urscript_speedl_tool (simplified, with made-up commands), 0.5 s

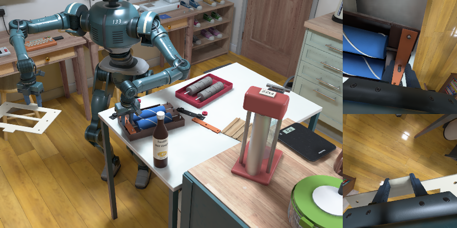R -647 991 1480, 0 100 -1, 97 -1 -23, 49. L -196 1044 1423, -9 98 16, -89 -1 -45, 27. Base. Camera 1099, 1 57 82, 100 -2 0

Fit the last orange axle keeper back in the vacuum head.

right: speedl(in_tool([0.000, 0.000, 0.000, 0.00, 0.00, 0.00]), a=5)
right: rq_move(164)
left: speedl(in_tool([0.000, -0.001, -0.001, 0.00, 0.00, 0.00]), a=5)
left: rq_move(149)
set_base([0.000, 0.000, 0.000])
